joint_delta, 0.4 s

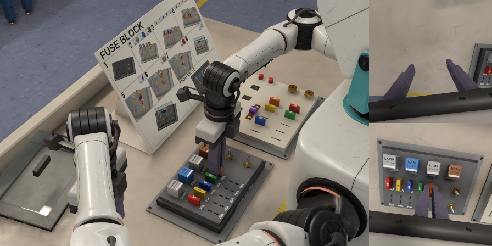R joints 86 16 -87 105 -93 93 81, 382 -10 41, 0 0 -100, 12 -99 0, 8. L joints 136 67 -125 113 -71 91 60, 391 334 146, 0 -1 -100, 32 -95 0, 80. Torso joints 301. Base. Camera -100 726 953, 46 -59 -66, -79 -62 0

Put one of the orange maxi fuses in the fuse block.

R485502486500483486498492 L499499500498500500499500 B500500500
